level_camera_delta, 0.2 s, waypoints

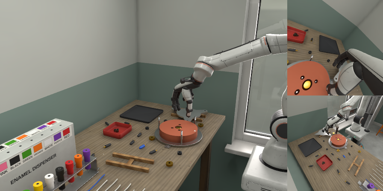R 197 545 1328, 0 100 -1, -47 1 88, 76, tips 21 18 177, 33 113 178, 9 117 178, -14 57 94, -30 56 85. Base. Camera 648, 0 33 95, 100 1 0

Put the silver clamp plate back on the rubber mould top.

R512497531501501500483t500509500i500492500m500488500r500501501l500500500 B500500500
